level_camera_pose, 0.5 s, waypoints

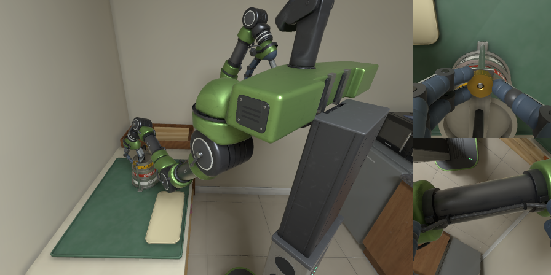R 233 183 843, 0 100 0, -66 0 75, 126, tips 0 -75 146, 12 74 147, -12 74 147. L -372 653 904, 1 100 0, -99 1 11, 18, tips 0 18 145, 12 -17 147, -12 -17 147. Base. Camera 1697, 2 48 88, 100 -3 0
R558546461500600500434500575126t500500500i500500500m500500500 L407663476501600500401501511018t500500500i500500500m500500500 B500500500

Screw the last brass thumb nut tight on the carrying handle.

L407663476500600500423500564004t500493498i500507498m500506498 B499499500
